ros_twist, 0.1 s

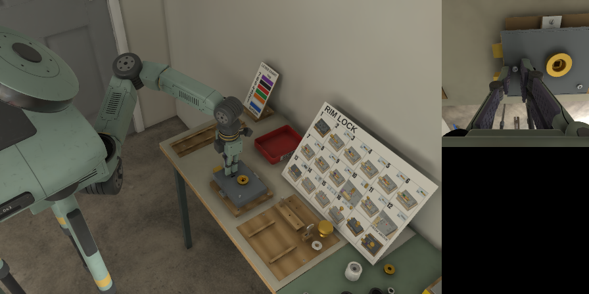R 615 -112 67, 0 0 -100, -16 -99 0, 16. Base. Camera 21 -814 1106, 43 55 -72, 77 -63 -1

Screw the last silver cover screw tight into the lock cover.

twist: {linear: {x: 0.006, y: -0.016, z: -0.001}, angular: {x: 0.04, y: 0.00, z: 2.15}}
gripper: {position: 0.016}
cmd_vel: {linear: {x: 0.000, y: 0.000}, angular: {z: 0.00}}
